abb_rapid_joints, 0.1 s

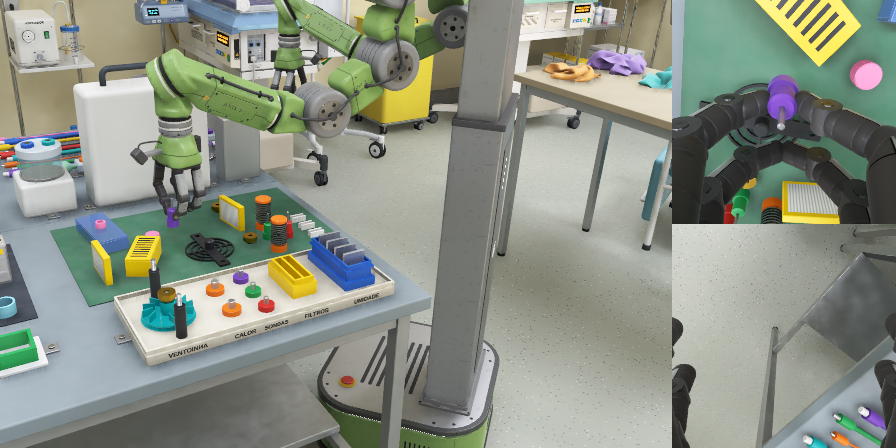R joints 0 -28 77 66 115 154 26, 442 -194 118, 0 0 -100, 1 100 0, 126, tips 18 -74 147, 18 74 147, -18 74 147, -18 -74 147. L joints 48 -4 53 65 118 150 -137, 374 519 96, 1 0 -100, 89 -45 1, 11, tips 19 12 146, 18 -15 146, -18 -5 143, -18 4 143. Torso joints 703. Base. Camera -283 1585 650, 28 -86 -43, -95 -32 3
T_ROB_R: MoveAbsJ [-0.5,-28.5,77.0,66.2,115.1,153.7,26.1], vmax, fine, tool0;
T_ROB_R: g_MoveTo 126.1;
T_ROB_R: Set_thumb [18.4,-73.8,146.7];
T_ROB_R: Set_index [18.4,73.6,146.7];
T_ROB_R: Set_middle [-18.4,73.6,146.7];
T_ROB_R: Set_ring [-18.4,-73.6,146.7];
T_ROB_L: MoveAbsJ [47.7,-4.1,53.2,65.2,118.2,150.3,-136.5], vmax, fine, tool0;
T_ROB_L: g_MoveTo 10.7;
T_ROB_L: Set_thumb [18.7,12.0,145.9];
T_ROB_L: Set_index [18.4,-14.8,146.4];
T_ROB_L: Set_middle [-18.4,-5.4,142.7];
T_ROB_L: Set_ring [-18.4,4.0,142.9];
Set_torso [703.3];
Set_base [0.0,0.0,0.0];

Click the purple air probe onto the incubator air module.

T_ROB_R: MoveAbsJ [-0.5,-28.1,76.1,66.8,115.1,153.6,26.1], vmax, fine, tool0;
T_ROB_L: MoveAbsJ [55.4,-9.0,56.5,67.2,116.1,152.2,-134.5], vmax, fine, tool0;
T_ROB_L: g_MoveTo 0.0;
T_ROB_L: Set_thumb [18.6,-18.0,127.6];
T_ROB_L: Set_index [18.4,27.6,117.8];
T_ROB_L: Set_middle [-18.4,25.8,120.5];
T_ROB_L: Set_ring [-18.4,-27.3,119.7];
Set_torso [705.0];
Set_base [0.1,0.0,0.0];
